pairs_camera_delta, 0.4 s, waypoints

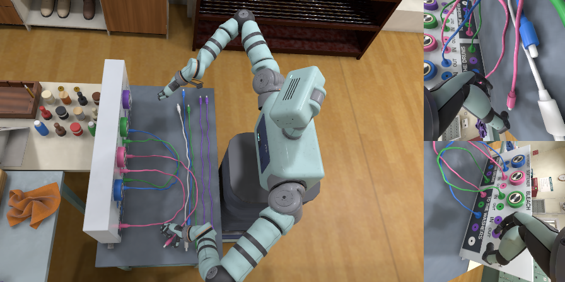R -215 -211 1363, -56 2 83, -59 70 -41, 14, tips 14 21 91, 14 59 91, 5 36 62. L -187 406 1284, -57 70 43, 68 69 -23, 36, tips 13 -5 96, 13 -70 94, 5 -37 63. Base. Camera 1382, 12 -42 -90

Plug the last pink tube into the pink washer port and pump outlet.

R: position x=+0 y=+0 z=+0 thumb thumb_x=+0 thumb_y=+0 thumb_z=+0 index index_x=+0 index_y=+0 index_z=+0 middle middle_x=+0 middle_y=+0 middle_z=+0 | L: position x=+2 y=+3 z=+1 rotation rx=+0.3 ry=-0.9 rz=-2.0 grip=-19 thumb thumb_x=+1 thumb_y=-14 thumb_z=-6 index index_x=+1 index_y=+9 index_z=-2 middle middle_x=+0 middle_y=+0 middle_z=+0 | base forward=+0 left=+0 turn_left=+0.0
